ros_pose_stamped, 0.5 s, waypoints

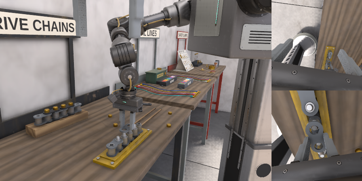R 409 -24 89, 0 0 -100, 83 -55 0, 32. L 481 380 448, -1 0 -100, 77 -64 0, 110. Base. Camera 470 760 440, -11 -96 -25, -99 11 3
right_pose: {position: {x: 0.4089, y: -0.0242, z: 0.0889}, orientation: {x: -0.882, y: -0.472, z: 0.000, w: 0.001}}
right_gripper: {position: 0.0324}
left_pose: {position: {x: 0.4809, y: 0.3801, z: 0.4480}, orientation: {x: 0.906, y: 0.422, z: -0.003, w: 0.001}}
left_gripper: {position: 0.1100}
base: {forward: 0.0000, left: 0.0000, turn_left: 0.000}

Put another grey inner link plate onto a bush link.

right_pose: {position: {x: 0.4094, y: -0.0241, z: 0.0770}, orientation: {x: -0.882, y: -0.472, z: 0.002, w: -0.003}}
right_gripper: {position: 0.0000}
left_pose: {position: {x: 0.4808, y: 0.3799, z: 0.4481}, orientation: {x: 0.906, y: 0.422, z: -0.003, w: 0.000}}
base: {forward: 0.0002, left: 0.0000, turn_left: 0.000}
